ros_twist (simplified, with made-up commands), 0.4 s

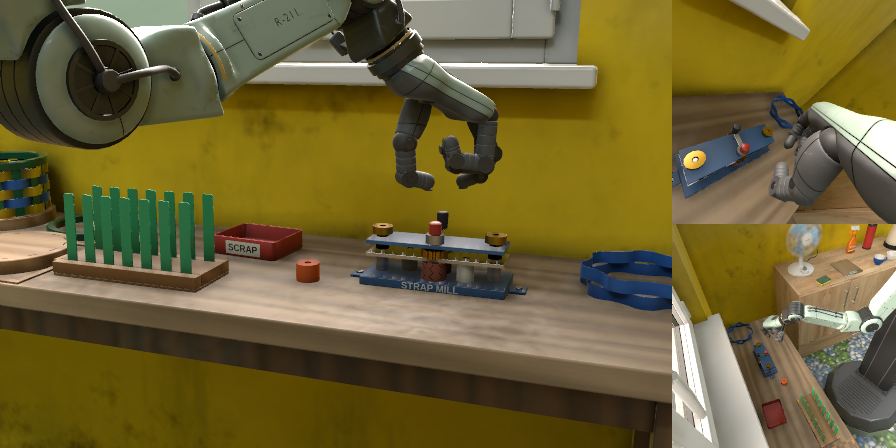R 523 -393 138, 0 -1 -100, 28 -96 1, 15, tips 22 32 129, 23 79 131, 8 53 90, -13 48 80. Camera -351 -340 304, 97 9 -23, 9 -100 0

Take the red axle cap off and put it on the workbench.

twist: {linear: {x: 0.113, y: 0.014, z: -0.017}, angular: {x: -0.01, y: 0.01, z: -0.64}}
gripper: {position: 0.013}
thumb: {thumb_x: 0.000, thumb_y: 0.000, thumb_z: 0.001}
index: {index_x: 0.000, index_y: 0.005, index_z: 0.001}
middle: {middle_x: 0.000, middle_y: 0.000, middle_z: 0.000}
ring: {ring_x: 0.000, ring_y: 0.000, ring_z: -0.001}
